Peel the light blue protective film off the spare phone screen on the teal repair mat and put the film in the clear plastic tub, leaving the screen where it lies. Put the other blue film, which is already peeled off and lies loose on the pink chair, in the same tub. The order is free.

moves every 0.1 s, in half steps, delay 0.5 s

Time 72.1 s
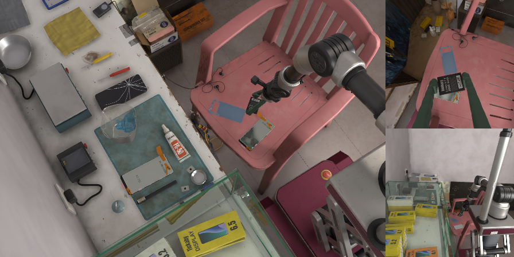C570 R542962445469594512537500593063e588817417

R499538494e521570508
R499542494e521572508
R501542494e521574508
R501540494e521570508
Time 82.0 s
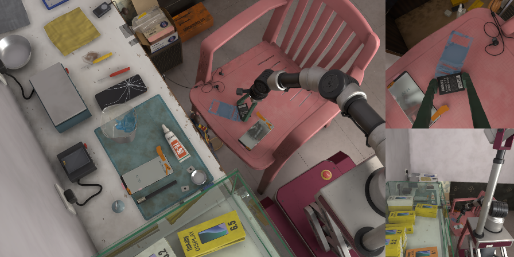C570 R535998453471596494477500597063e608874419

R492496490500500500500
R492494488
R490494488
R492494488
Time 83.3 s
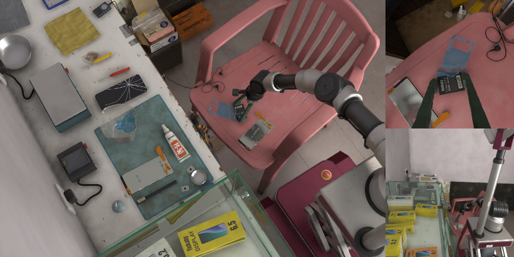C570 R531998452471596493477500597063e604875417

R493494493500516498500
R493494493500518500500
R493496495500518500500
R493496495502516500500
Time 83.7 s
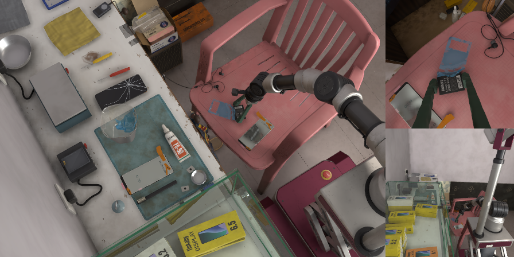C570 R530998452471595496488500599063e604873417

R495494495502516500500
R495494493500516500500
R495494493500510500500
hold
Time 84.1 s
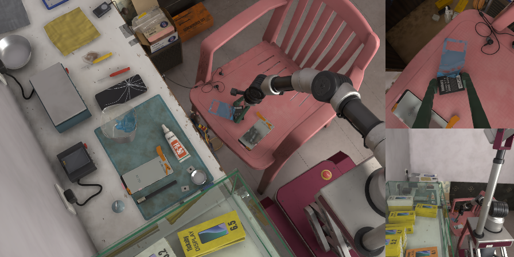C570 R529998451471596500501500600063e601871417

hold
R503492494
R505488495
R509488494
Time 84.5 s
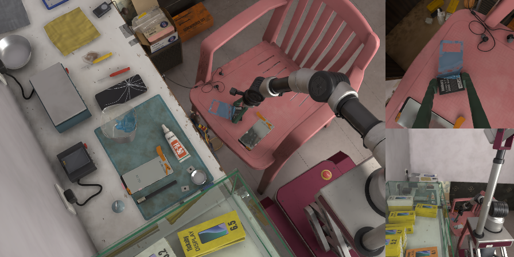C570 R528998451471596504513500599063e598868417

R516488493
R524484492
R530476492
R528464491500500500500
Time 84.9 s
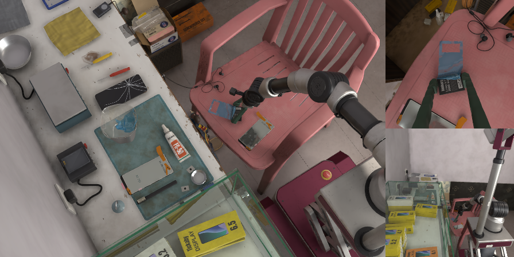C570 R528998451471596504515500599063e598868417

R526458491
R516470493
hold
hold
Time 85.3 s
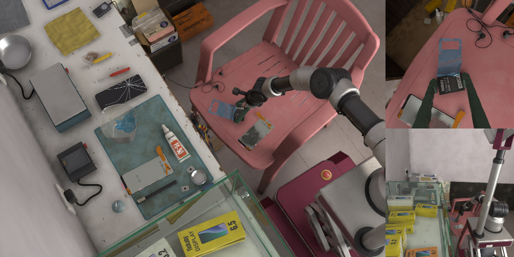C570 R531997451471596504515500599063e599864419

hold
hold
hold
R496504497501504494500
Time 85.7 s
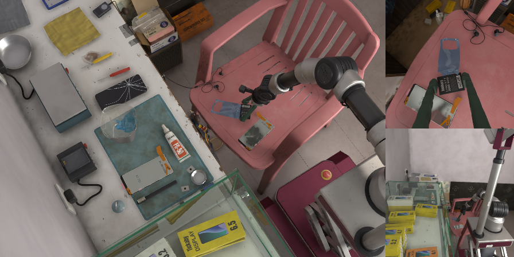C570 R536990450471596504515500599063e601854423

R492510498500506488500
R488514500499508485500
R488516500498508487500
R490514498500508488500
R493510497500508488500
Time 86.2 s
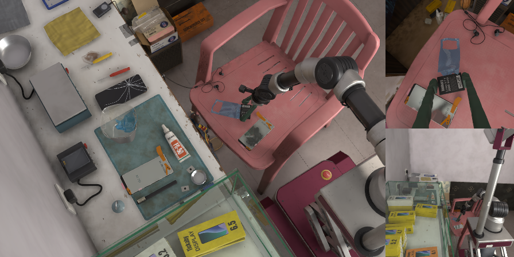C570 R536990450471596504515500599063e601854423

hold
hold
hold
hold
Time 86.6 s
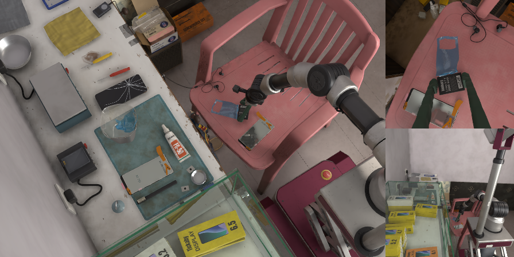C570 R534994451481598504520500598063e595860418

hold
hold
R499494496
hold
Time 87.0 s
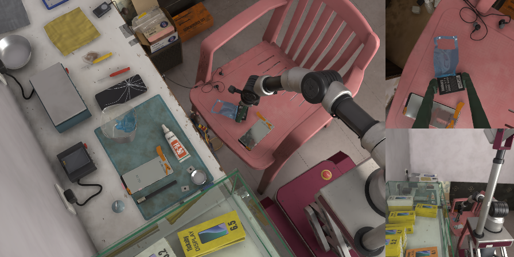C570 R533996451486599504524500597063e591863415

hold
hold
hold
R499496496
R499500496
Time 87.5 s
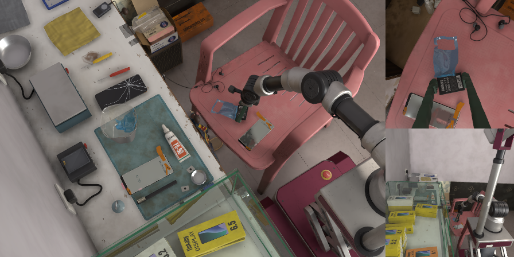C570 R533996451486599504524500597063e591863415

R499504494
R499502494
R501500496
R501500496
R501502494
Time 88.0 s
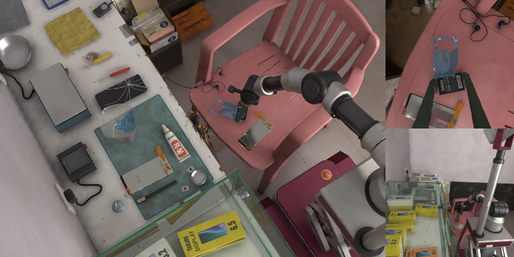C570 R532996452486599504524500597063e591864415

R501494494
hold
hold
hold
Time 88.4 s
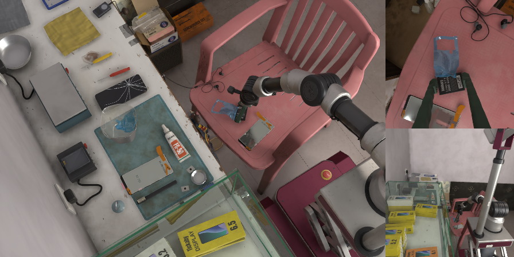C570 R532998452486599504524500597063e591866414

hold
hold
R505492493
R510492492
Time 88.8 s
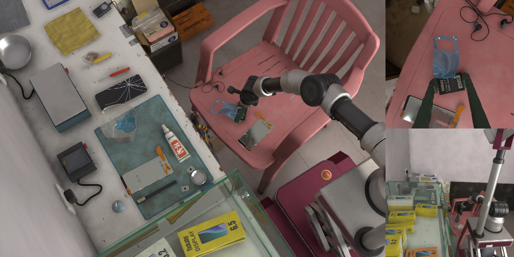C570 R532998452486599504524500597063e591866414

R514492492500500500500
R516494491
R516494491
R518496489
R520496490
R518494491
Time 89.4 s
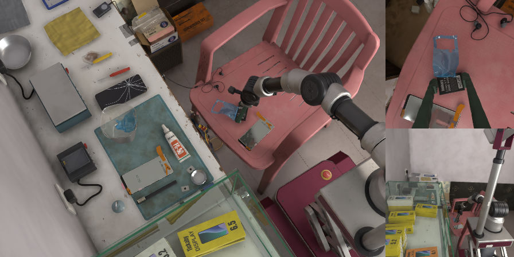C570 R533998451486599504524499597063e592865415

R511494494
hold
hold
hold
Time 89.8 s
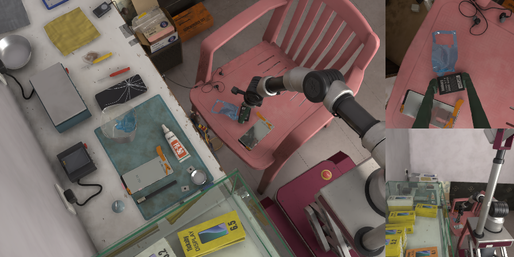C570 R537998450486599503524500597063e593863416

R501480494
R503464494
R505444497
R505430495
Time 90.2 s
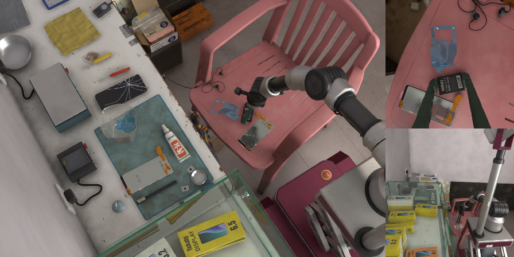C570 R539998450486599504524500597063e594861417

R505412495502502500500
R503398493502506500500
R495390493502508502500
R489390492501510504500
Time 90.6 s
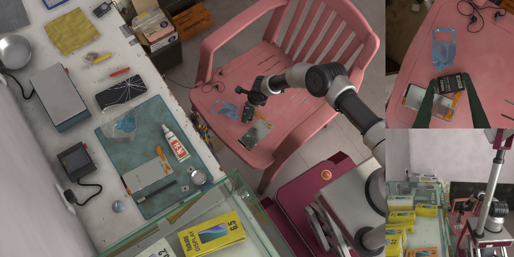C570 R540993450486599504524500597063e594857418

R482392488501510504500
R476392487501510504500e505440493
R474394487504510503500e506446491
R472392488503510505500e506448489
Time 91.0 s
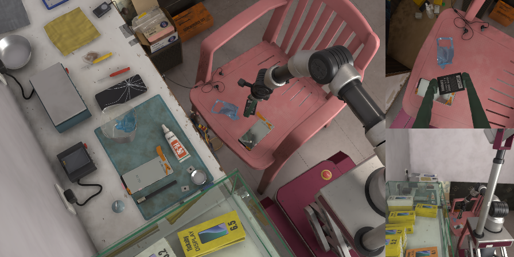C570 R540977449485599506526499597063e593837420

R472392488503510505500
R472396488501510504500
R472394488503510505500
R474396487503510505500
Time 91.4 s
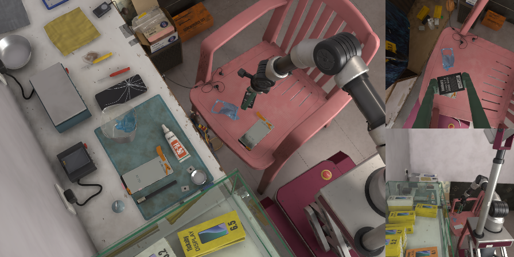C570 R536951447482598509534498594063e592814417

R472396486501510504500
R472394488501510504500
R473394491503510505500
R472392488503510505500
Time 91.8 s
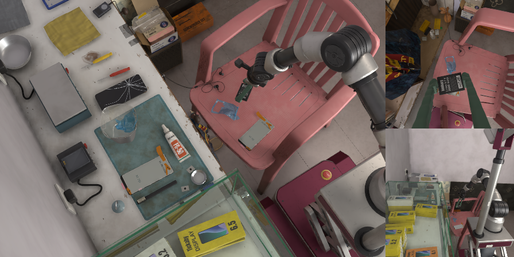C570 R530928445479597512542497591063e593795411

R470396486503510505500
R466400485503510505500e500488488
R457400481503510505500
R449406478503510505500
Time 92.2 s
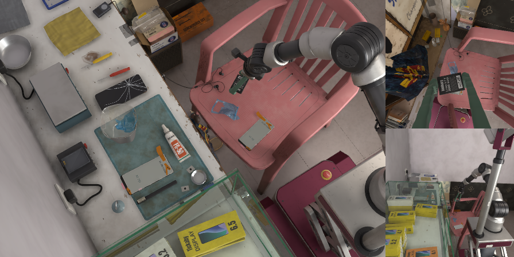C570 R524905443477596516549497587063e595780402

R437420469503510505500
R425430465503510505500
R414444459503510505500
R409460456503510505500
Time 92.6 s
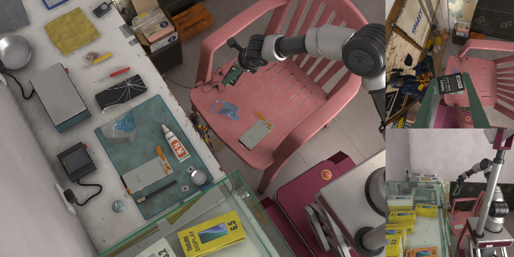C570 R517883441475595520556497583063e598768394

R407478455505510507500
R403488453505510507500
R404494451505510505500
R406500451505510505500
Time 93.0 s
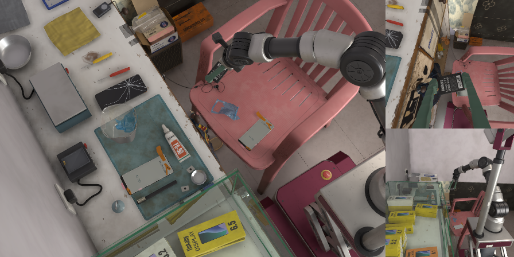C570 R502866435474594524562497578063e594764385

R404504451505510507500
R406508451503510507500
R419524456503506505500
R438542463
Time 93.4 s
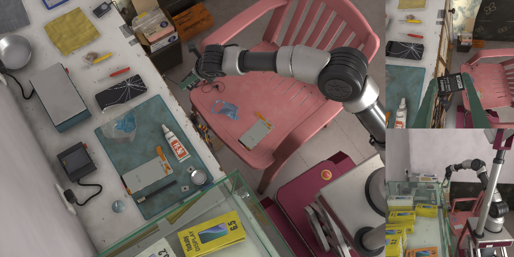C570 R481861425473592528568498573063e580769378

R459550472
R477546481
R490532488
R496520491
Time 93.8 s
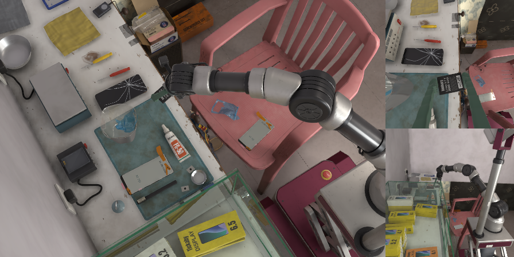C570 R460863416472591532574499568063e564782370

R502510492
hold
hold
hold
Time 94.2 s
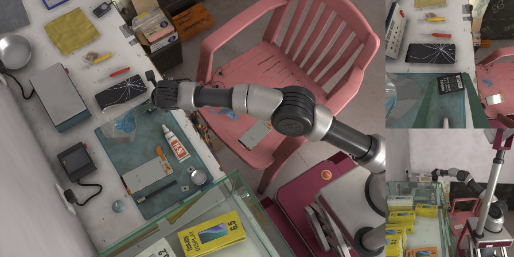C570 R451874411472590533574499567063e554796366

hold
hold
R507498495
hold
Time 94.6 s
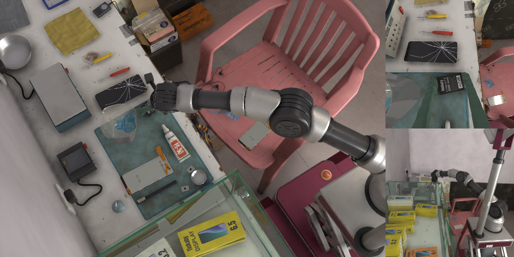C570 R450876411471590533574499568063e553798365

hold
hold
R505502495
R505508495
R505510495
R507508495
R507498495
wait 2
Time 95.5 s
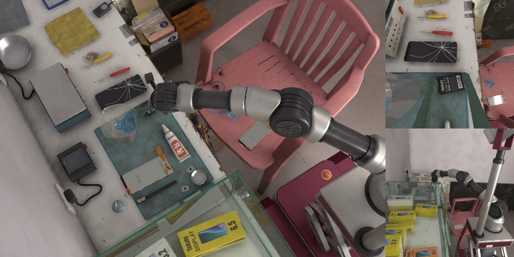C570 R450876411472590532574499568063e553798365

hold
hold
hold
R505498495500500500512
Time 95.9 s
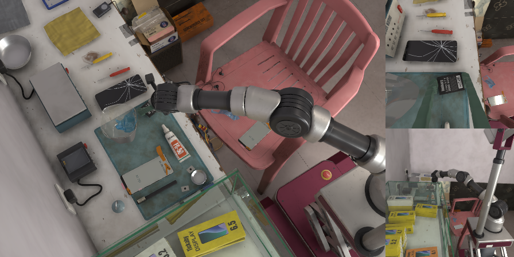C570 R450877411471590532574499567063e553798366

hold
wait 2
R505496495
R507484495
R511468496
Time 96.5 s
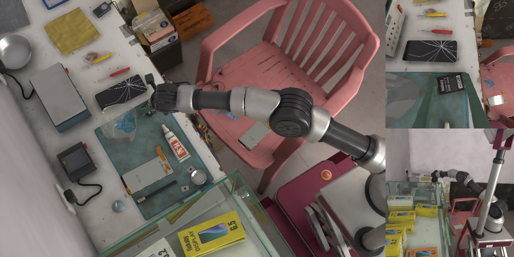C570 R450877411472590532574499568064e553799365

R515448497
R522438500
R546442515
R573456533
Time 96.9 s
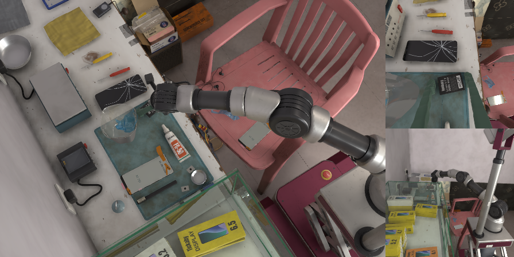C570 R450877411472590532574499568076e553799365

R591474546
R597490547500498500500
R599498548498496500500
R599496548498494498500
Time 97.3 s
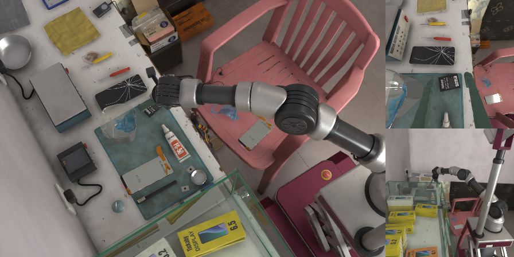C570 R453866411471590532574499568076e556792365

R598502550499492496500
R595510547497490495500
R593524545496490497500e548508568
R591536546498492498500
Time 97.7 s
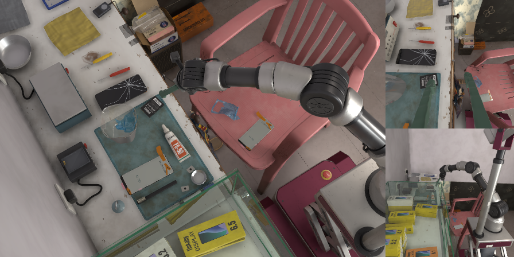C570 R469861420471590533573499568076e570775370

R581554542498492498500
R567572533498492498500
R554588527498492498500
R541594522499492496500
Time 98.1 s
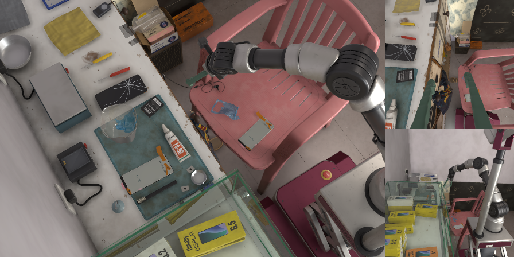C570 R490862431470591530569499573076e585765377

R528602514499490496500
R518606510498490498500
R513604509498492498500
R513606507498492498500
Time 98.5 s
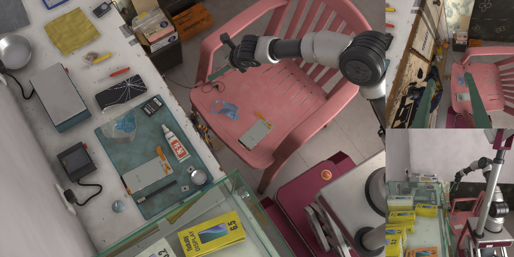C570 R509877441469592526563499577076e594764386

R511606504500492498500
R511604504500490500500
R511604504500490500500
R513606507498492498500
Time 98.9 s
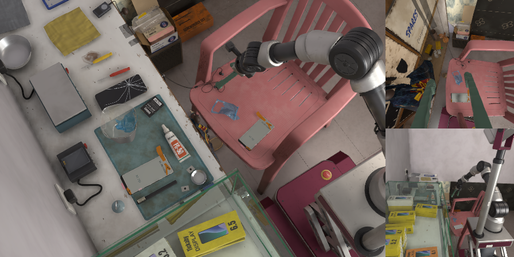C570 R514899445470593522558499582076e592774395

R511604506498492498500
R511604504500490498500
R511604504500490500500
R511606504500490500500
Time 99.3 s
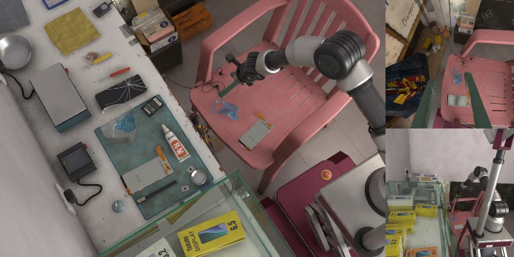C570 R516923447470593519552500585076e586789403

R513604505500492498500
R514604503500492498500
R510600502500490500500
R510594502498492500500e538644515
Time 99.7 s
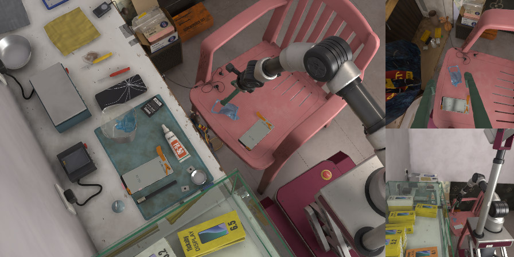C570 R518946449471594515546500589076e583808410

R512580502500494500500e531632506
R510566500e521616496
R504544499
R505530497
